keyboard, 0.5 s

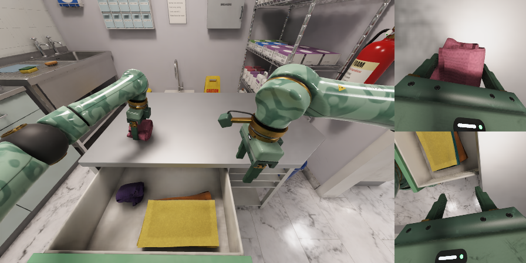R 127 303 215, -11 99 1, 0 -1 100, 66. L -253 365 450, -21 98 -1, 0 1 100, 92. Base. Head 0 40. Camera 1221, 0 64 77, 100 0 0

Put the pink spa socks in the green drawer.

L> f1 x6
